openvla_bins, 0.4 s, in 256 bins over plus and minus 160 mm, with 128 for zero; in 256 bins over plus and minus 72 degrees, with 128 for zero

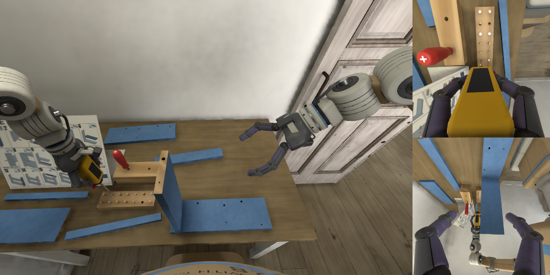R 109 40 434, -71 49 51, 4 75 -66, 94, tips 0 -56 146, 0 55 146. L -360 121 532, 1 67 74, 4 74 -67, 35, tips 0 26 145, 0 -25 146. Base. Camera 671, 0 -66 -75

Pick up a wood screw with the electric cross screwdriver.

128 128 128 128 128 128 191 128 128 128 128 128 128 128 133 132 129 129 128 40 128 128 128 128 128 128 128 128 128
